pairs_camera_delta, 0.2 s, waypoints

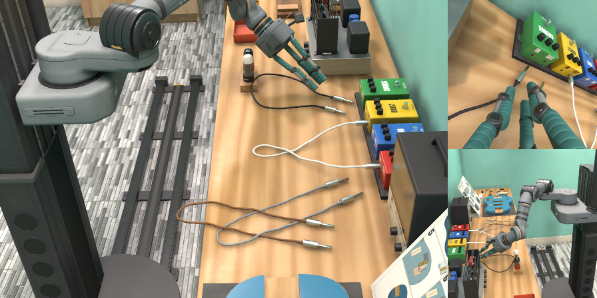R 260 -189 1634, 71 70 1, 47 -46 -75, 24. Base. Camera 884, -6 -80 -59

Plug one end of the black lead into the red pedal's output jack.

position x=+16 y=+5 z=-3 | base forward=+0 left=+0 turn_left=+0.0
